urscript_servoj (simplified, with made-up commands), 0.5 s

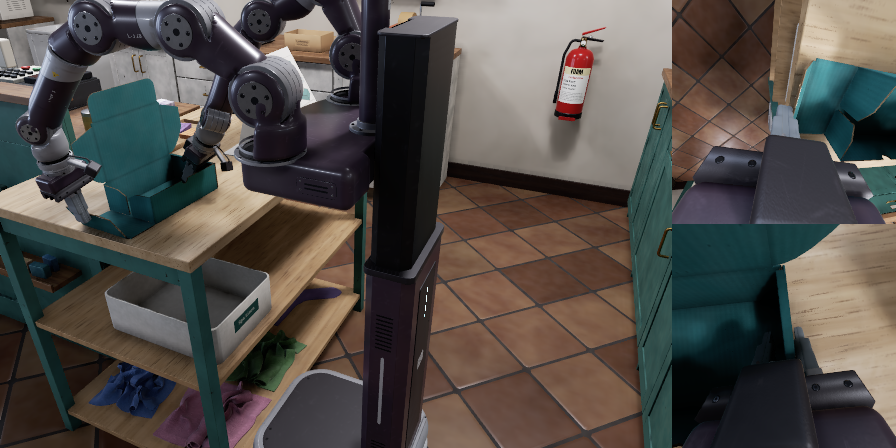R joints -18 23 83 50 -115 17 129, 511 -101 27, 56 -10 -82, -1 -99 11, 29. L joints 11 51 27 64 14 41 -25, 527 249 62, -1 -16 -99, -5 -99 16, 0. Torso joints 833. Base. Camera -412 927 602, 37 -79 -49, -91 -42 0
right: servoj([-0.3208, 0.4012, 1.4534, 0.8755, -2.0092, 0.3020, 2.2447])
right: rq_move(175)
left: servoj([0.2004, 0.8963, 0.4638, 1.1202, 0.2384, 0.7211, -0.4329])
left: rq_move(255)
set_torso([0.833])
set_base([0.000, 0.000, 0.0000])

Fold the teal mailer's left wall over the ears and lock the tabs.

right: servoj([-0.3313, 0.4252, 1.4801, 0.8285, -2.0261, 0.3299, 2.2729])
right: rq_move(177)
left: servoj([0.1538, 0.7986, 0.4667, 1.1840, 0.2854, 0.7538, -0.4171])
left: rq_move(201)
